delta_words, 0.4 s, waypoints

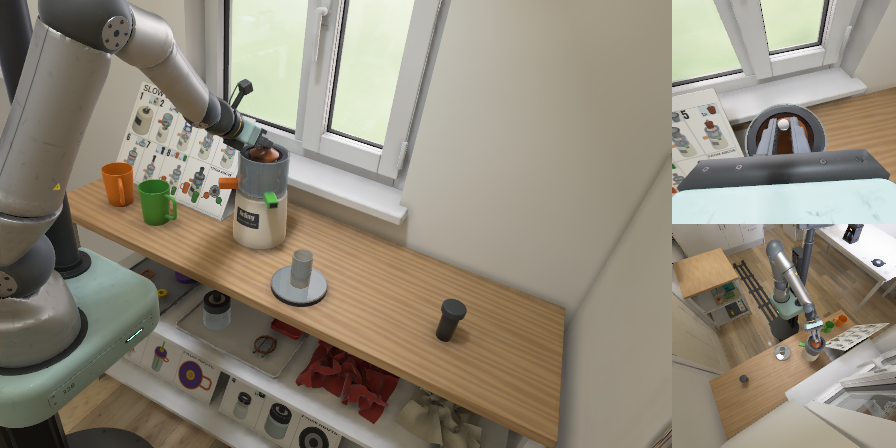R -111 464 1042, 51 54 67, 80 0 -60, 17. Camera 749, 8 54 84, 99 -14 0

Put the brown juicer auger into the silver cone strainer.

R left 1 down 31 tipaway 0 close 17
